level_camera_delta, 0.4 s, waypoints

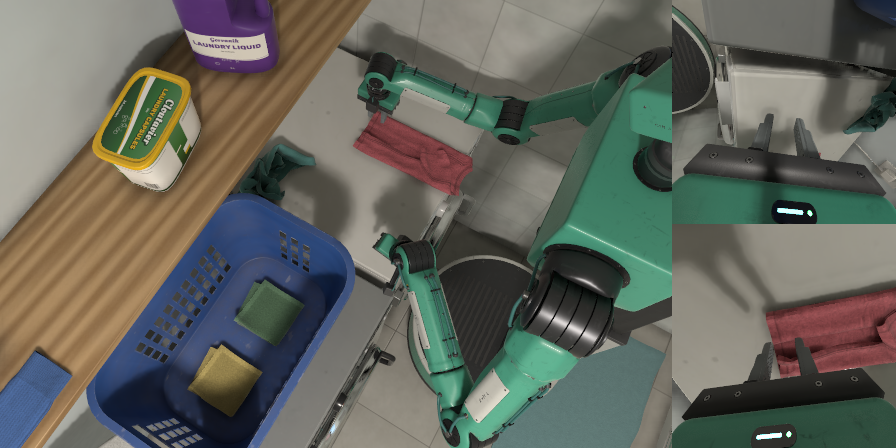R 97 1341 867, 1 100 1, 85 -1 -52, 32. L 103 1331 447, -27 88 38, -78 -43 45, 31. Base. Camera 1403, -2 93 36, 100 2 0

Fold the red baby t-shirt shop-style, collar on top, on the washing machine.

R506504512 L485485656487500480500 B500500500
